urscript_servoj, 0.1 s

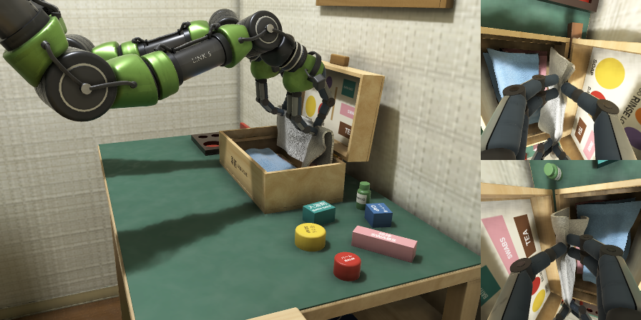R joints -15 28 78 -17 -49 -161, 752 -77 148, 33 0 -94, -94 0 -33, 0, tips 0 0 141, 12 15 145, -12 17 145. L joints -14 26 80 -16 -49 -162, 748 89 148, 33 0 -94, 94 0 33, 2, tips 0 9 142, 12 -11 145, -12 -9 144. Torso joints 634. Base. Camera 293 -872 397, 32 88 -34, 94 -34 0
servoj([-0.2646, 0.4833, 1.3620, -0.3000, -0.8478, -2.8018]) # right
rq_move(255) # right
set_thumb([0.000, 0.000, 0.141]) # right
set_index([0.012, 0.015, 0.145]) # right
set_middle([-0.012, 0.017, 0.145]) # right
servoj([-0.2457, 0.4620, 1.3960, -0.2764, -0.8528, -2.8298]) # left
rq_move(251) # left
set_thumb([0.000, 0.009, 0.142]) # left
set_index([0.012, -0.011, 0.145]) # left
set_middle([-0.012, -0.009, 0.144]) # left
set_torso([0.634])
set_base([0.000, 0.000, 0.0000])

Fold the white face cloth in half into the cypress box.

servoj([-0.2666, 0.4736, 1.3725, -0.2948, -0.8690, -2.8067]) # right
set_thumb([0.000, 0.020, 0.127]) # right
set_index([0.012, -0.003, 0.137]) # right
set_middle([-0.012, -0.006, 0.136]) # right
servoj([-0.2452, 0.4543, 1.4043, -0.2657, -0.8759, -2.8363]) # left
rq_move(255) # left
set_thumb([0.000, -0.014, 0.128]) # left
set_index([0.012, 0.008, 0.135]) # left
set_middle([-0.012, 0.009, 0.135]) # left
set_base([0.000, 0.000, -0.0003])
